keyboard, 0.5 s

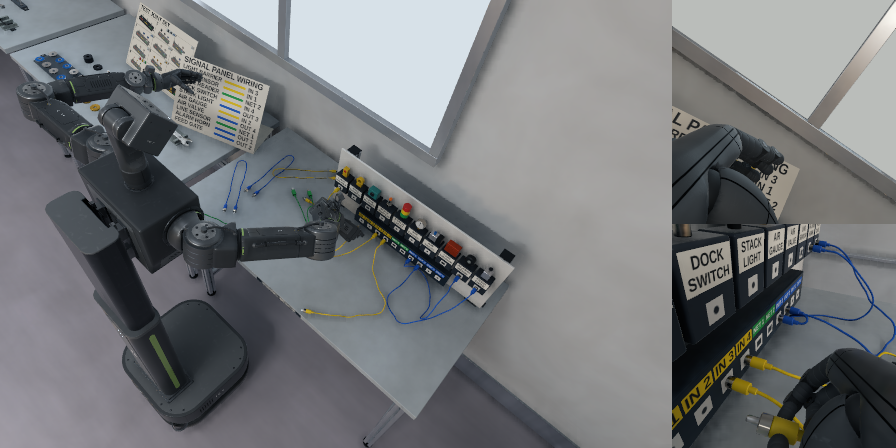R 240 1296 953, 34 82 46, 76 5 -65, 3, tips 14 26 90, 16 47 92, 5 38 53, -8 35 47, -18 35 43. L -380 1005 1341, 96 26 -12, -12 0 -99, 81, tips 13 10 103, 18 -89 104, 3 -90 105, -11 -90 102, -24 -88 86. Base. Camera 1390, 10 79 60, 99 -13 0

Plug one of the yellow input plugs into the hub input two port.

R> d30 f24 w26 e1 x3
